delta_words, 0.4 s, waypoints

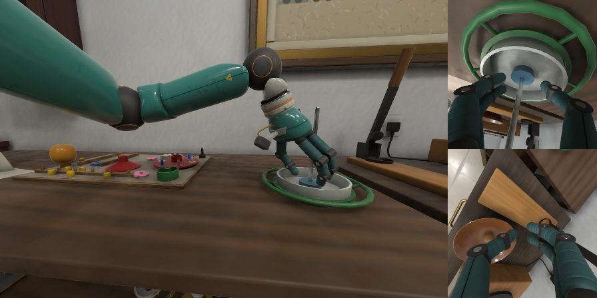R 520 -14 294, -13 92 38, -53 -39 75, 15, tips 0 -17 145, 12 16 147, -12 16 147. L 183 106 313, 48 87 5, -34 14 93, 57, tips 0 39 146, 12 -35 147, -12 -35 147. Base. Head 31 10. Camera 145, 0 17 99, 100 0 0

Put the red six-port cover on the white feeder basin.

R right 0 close 1t500500500i500500500m500500500 L left 2 up 9 close 2t500498500i500499500 B500500500 E499500
